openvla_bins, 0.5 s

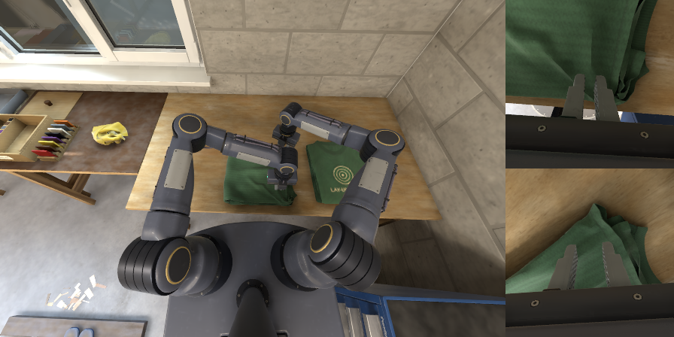R 146 -96 886, 1 48 88, 85 46 -26, 28. L 113 80 798, 0 48 88, 100 3 -1, 11. Base. Head -2 61. Camera 1578, 0 -48 -88

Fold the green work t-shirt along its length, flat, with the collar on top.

131 125 134 124 149 163 86 133 133 124 128 128 128 125 128 128 128 128 128
